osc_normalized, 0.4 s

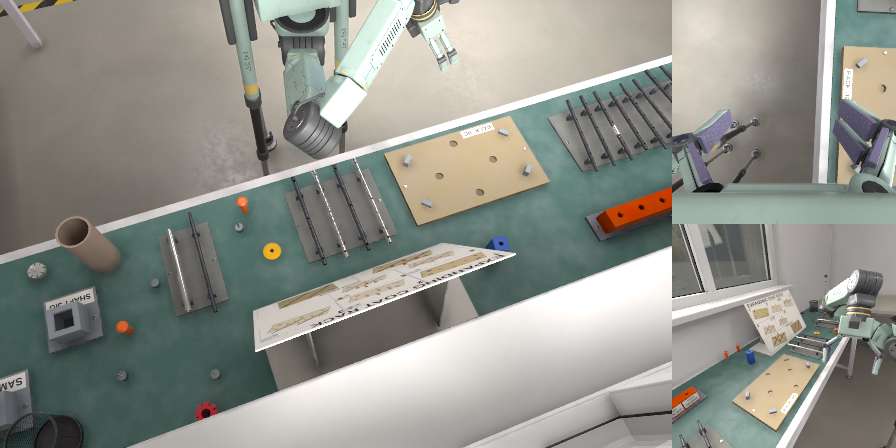R 366 304 180, -3 44 -90, 100 9 0, 120. Base. Camera 1142 -215 1094, -39 14 -91, 30 95 2

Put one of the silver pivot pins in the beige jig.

[0.000, 0.000, 0.000, 0.000, 0.000, 0.000, -1.00, 0.258, -0.407, -0.001]
